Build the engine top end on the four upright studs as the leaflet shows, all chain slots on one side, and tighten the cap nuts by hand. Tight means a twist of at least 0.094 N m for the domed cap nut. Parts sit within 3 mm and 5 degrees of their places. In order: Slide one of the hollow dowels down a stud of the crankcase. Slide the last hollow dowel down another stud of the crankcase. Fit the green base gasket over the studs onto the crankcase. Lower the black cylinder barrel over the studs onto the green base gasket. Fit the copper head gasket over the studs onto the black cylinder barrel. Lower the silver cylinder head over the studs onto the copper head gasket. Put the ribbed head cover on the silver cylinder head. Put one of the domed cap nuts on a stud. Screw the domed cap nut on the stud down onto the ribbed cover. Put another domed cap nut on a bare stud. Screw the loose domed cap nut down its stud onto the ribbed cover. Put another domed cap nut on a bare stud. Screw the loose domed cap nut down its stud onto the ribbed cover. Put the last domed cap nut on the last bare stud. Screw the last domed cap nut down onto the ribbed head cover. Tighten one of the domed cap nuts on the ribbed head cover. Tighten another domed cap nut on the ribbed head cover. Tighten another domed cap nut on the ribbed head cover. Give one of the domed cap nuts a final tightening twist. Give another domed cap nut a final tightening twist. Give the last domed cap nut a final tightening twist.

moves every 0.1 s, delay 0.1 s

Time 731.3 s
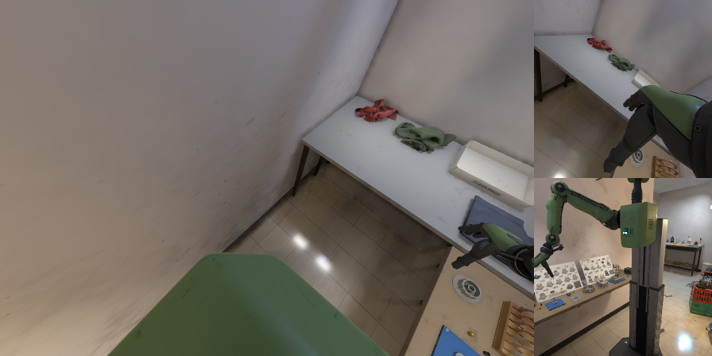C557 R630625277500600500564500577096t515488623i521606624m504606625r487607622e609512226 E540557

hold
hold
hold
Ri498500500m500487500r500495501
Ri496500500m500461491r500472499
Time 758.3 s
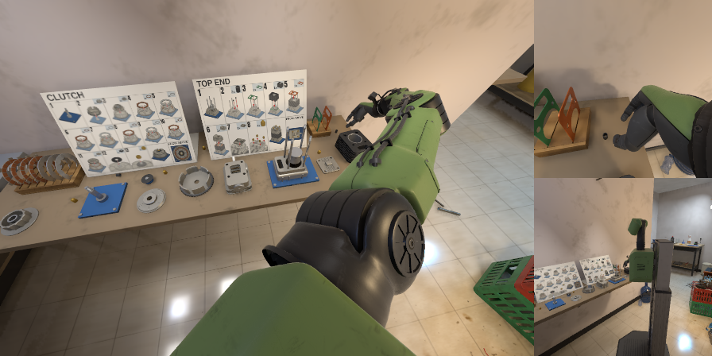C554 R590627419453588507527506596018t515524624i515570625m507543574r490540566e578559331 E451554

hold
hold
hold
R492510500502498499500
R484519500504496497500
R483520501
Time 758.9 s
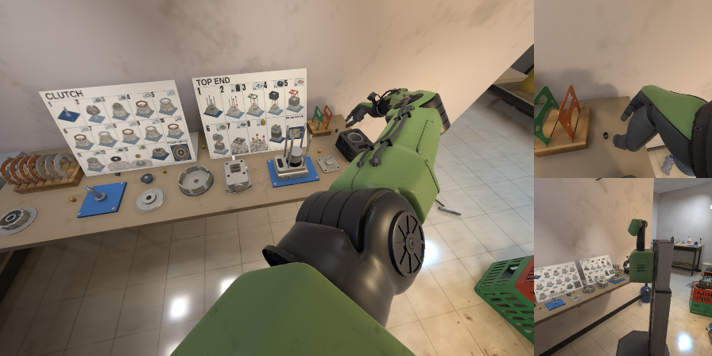C554 R588629420454588508525504597018t515524624i515570625m507543574r490540566e578560330 E451554

R487515501502500498500
R492511501502502499500
R494508500501503499500
R495507500500503500500
R496506501500503500500
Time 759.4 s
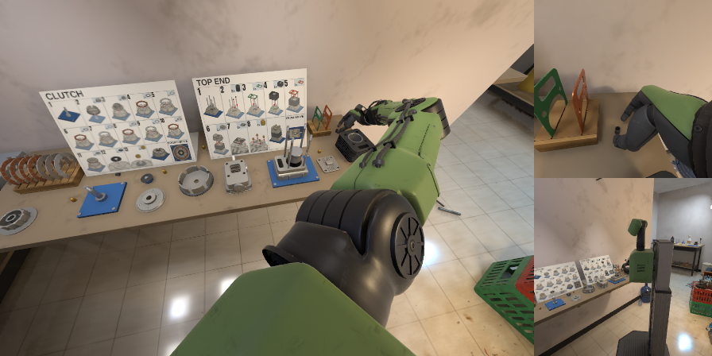C554 R583636420456589512526500596018t515524624i515570625m507543574r490540566e579561330 E451554

R498504500
R499502499
hold
hold
Rt501501501
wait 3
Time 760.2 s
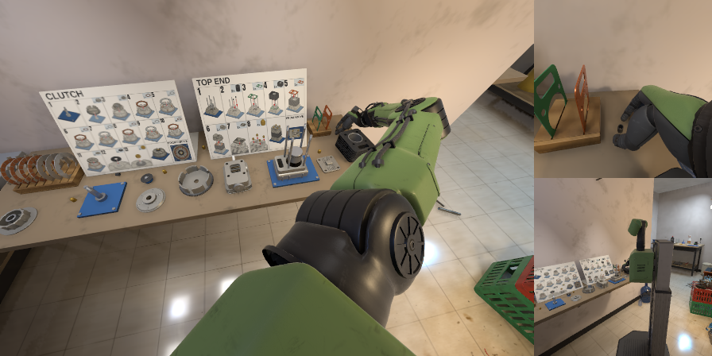C554 R582638421457589513528500596017t515526625i515570625m507543574r490540566e579561330 E451554

hold
hold
Rt499500500
R499501500
hold
Rt499500499
R500501501
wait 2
R500501500501501500500t500504500i500497500m500500499
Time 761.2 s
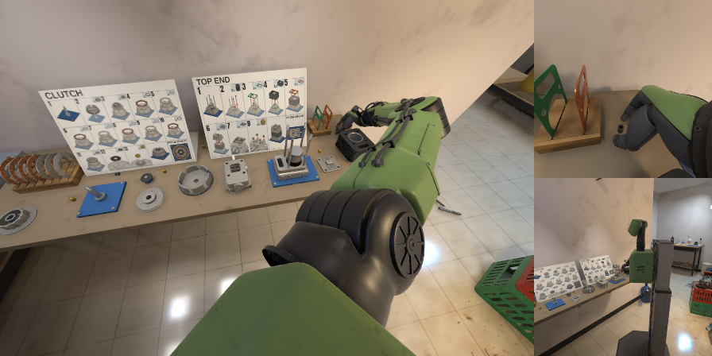C554 R582637421457589512528500596017t515525624i515570625m507543574r490540566e579560330 E451554

R500502499t501510498i501491498m500500497r500501498
R500502499500501500500t501516496i502486496r500500497
Rt499497501i499502501m500500501r500500501
Rt499491502i499507502
R500500500t499488503i499509502
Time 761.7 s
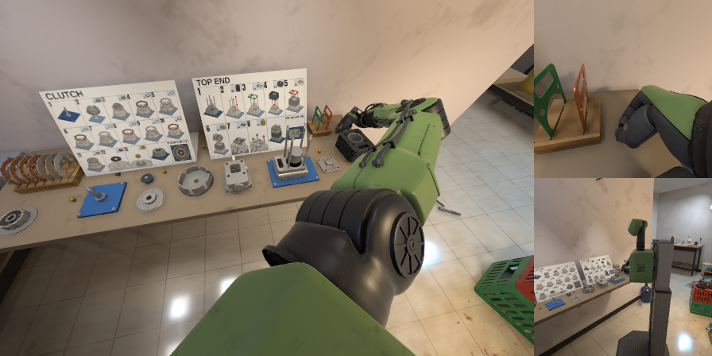C554 R582638421457589513530500596008t516531623i516564625m507543574r490540565e579561330 E451554

Rt499490502i499506501
Ri499504501
Rt498493501
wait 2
R500503499
Rt497497500
R500503498i500501500
hold
Rt497498500
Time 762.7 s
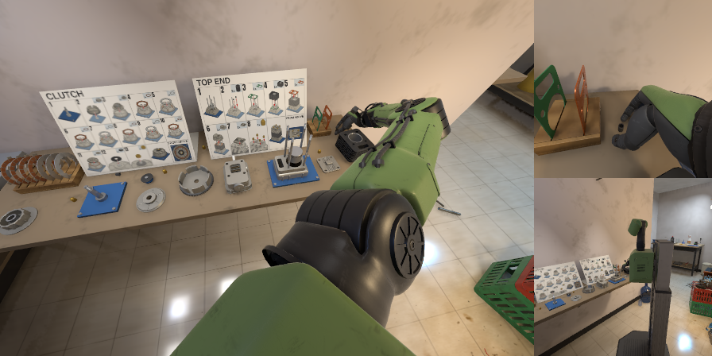C554 R582638421457589513530500596018t516524625i515570626m507543574r490540566e579561330 E451554

hold
R500503499t496499500i499500500
hold
Ri499499499
Rt496500499i500499499
hold
R501504499
R501504499t496500500i500500501
hold
R501504499
Rt496501500
hold
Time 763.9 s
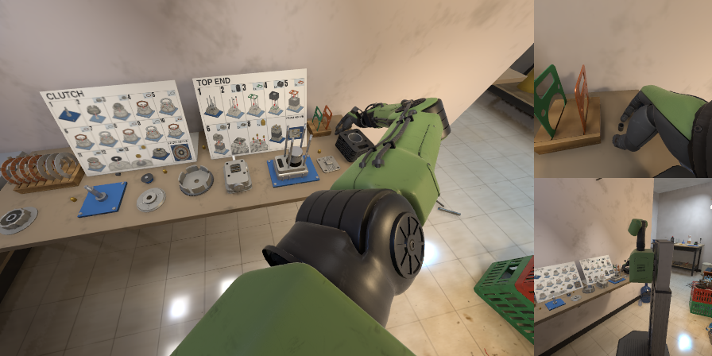C554 R582638421457589514530500595017t516524624i515568626m507543574r490540566e579561330 E451554

hold
Rt498504500i500494500
Rt499504500
Rt499505500i500493500
Rt500505500i501492499
Rt500505500i501491499
Rt499505500i500491499
Rt498504500i500495500
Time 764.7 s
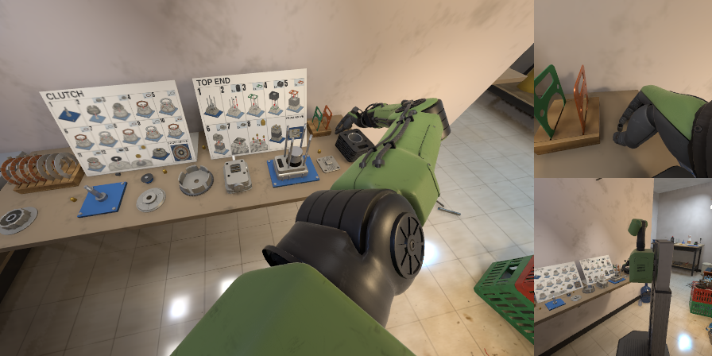C554 R583638421457589514530500596006t517530625i516558626m507543574r490540566e579561330 E451554

Rt498505500i500495500
Rt498506500i501495500
Rt498505499
Rt498508497i501493497m500500499r500500499
Rt499514495i502488495m500500497r500500497
